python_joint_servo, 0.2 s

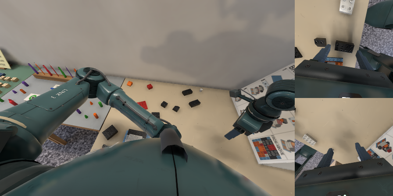R joints 107 72 -121 128 85 -75 7, 342 -290 151, 1 0 -100, 76 -65 1, 70. L joints 73 7 -109 119 64 -81 16, 225 -20 48, 0 1 -100, -98 20 0, 81. Torso joints 398. Base. Head 10 50. Camera 105 13 561, 63 11 -76, 17 -99 0
right.servo_j([1.869, 1.253, -2.108, 2.241, 1.478, -1.313, 0.116])
right.gripper.move(0.070)
left.servo_j([1.266, 0.120, -1.911, 2.079, 1.122, -1.419, 0.281])
left.gripper.move(0.081)
torso.move(0.398)
base.move(0.000, 0.000, 0.000)
head.move(0.172, 0.871)

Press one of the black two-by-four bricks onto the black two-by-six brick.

left.servo_j([1.244, 0.123, -1.929, 2.061, 1.094, -1.407, 0.299])
